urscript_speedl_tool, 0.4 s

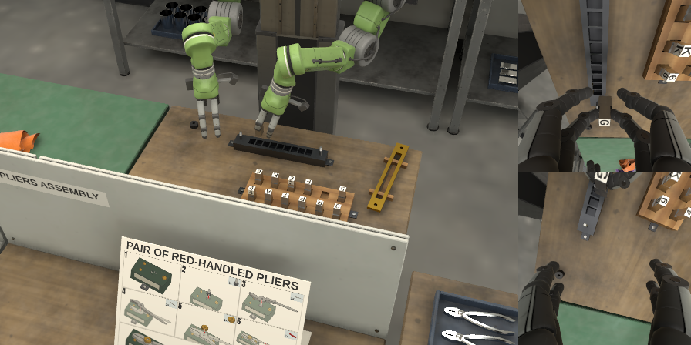R -170 1172 1376, 4 100 -4, 6 -4 -100, 126, tips 18 -74 147, 18 74 147, -18 74 147, -18 -74 147. L -13 1211 1377, -28 96 8, -30 -1 -95, 34, tips 18 25 146, 18 -25 146, -18 -13 148, -18 14 148. Base. Camera 1330, -2 71 70, 100 3 0

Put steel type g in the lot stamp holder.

speedl(in_tool([0.000, 0.000, 0.000, 0.00, 0.00, 0.00]), a=5) # right
rq_move(0) # right
set_thumb([0.000, 0.000, 0.000]) # right
set_index([0.000, 0.000, 0.000]) # right
set_middle([0.000, 0.000, 0.000]) # right
set_ring([0.000, 0.000, 0.000]) # right
speedl(in_tool([-0.039, -0.037, 0.083, 0.00, 0.00, 0.00]), a=5) # left
rq_move(186) # left
set_thumb([0.000, 0.000, 0.000]) # left
set_index([0.000, 0.000, 0.000]) # left
set_middle([0.000, 0.000, 0.000]) # left
set_ring([0.000, 0.000, 0.000]) # left
set_base([0.000, 0.000, 0.000])
